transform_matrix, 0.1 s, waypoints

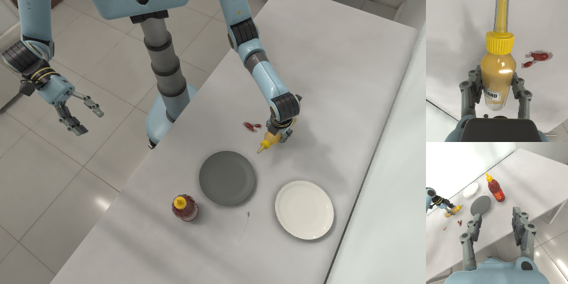R 476 -206 1050, 72 49 -49, 35 -86 -36, 62. L 532 373 811, -9 15 -98, -82 -57 -1, 52. Camera 857 77 1612, -40 6 -92, 22 97 -3
right matrix: 0.605 0.348 0.716 0.476 -0.088 -0.865 0.494 -0.206 0.791 -0.362 -0.493 1.050; gripper: 0.062
left matrix: 0.563 -0.821 -0.091 0.532 -0.807 -0.571 0.150 0.373 -0.175 -0.011 -0.984 0.811; gripper: 0.052

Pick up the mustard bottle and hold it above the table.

right matrix: 0.710 0.200 0.675 0.541 -0.223 -0.846 0.485 -0.191 0.668 -0.495 -0.556 1.040; gripper: 0.050
left matrix: 0.499 -0.866 0.004 0.579 -0.865 -0.499 0.050 0.311 -0.041 -0.029 -0.999 0.831; gripper: 0.042
